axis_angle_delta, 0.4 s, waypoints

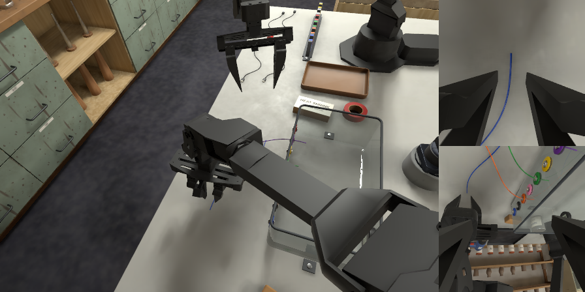R 402 -33 195, -18 65 -74, -98 -21 5, 66. L 476 158 35, 0 9 -100, 99 -17 -1, 24. Camera 360 410 561, 19 -58 -79, -98 -21 -8

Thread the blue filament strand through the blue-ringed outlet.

left position: -0.3 -0.5 -2.3; rotation: -0.32 -0.81 -0.49 0.8; gripper: 1.2
